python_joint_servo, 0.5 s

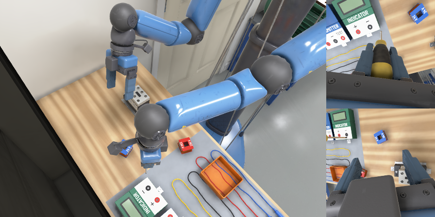R joints 20 8 119 21 -107 1, 511 -297 262, 40 22 -89, -14 -95 -29, 82. L joints -29 53 41 0 -94 162, 630 -94 227, 0 0 -100, -73 -68 0, 30. Torso joints 840. Base. Camera 849 38 911, -48 -24 -85, -57 81 9
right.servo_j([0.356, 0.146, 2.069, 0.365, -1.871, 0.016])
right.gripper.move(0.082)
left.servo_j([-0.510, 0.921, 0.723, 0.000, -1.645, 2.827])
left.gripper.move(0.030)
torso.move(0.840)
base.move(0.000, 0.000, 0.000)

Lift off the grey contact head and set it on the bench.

right.servo_j([0.329, 0.036, 2.005, 0.135, -1.926, -1.033])
left.servo_j([-0.510, 0.923, 0.720, -0.001, -1.644, 2.828])
left.gripper.move(0.000)
base.move(0.000, 0.000, 0.001)
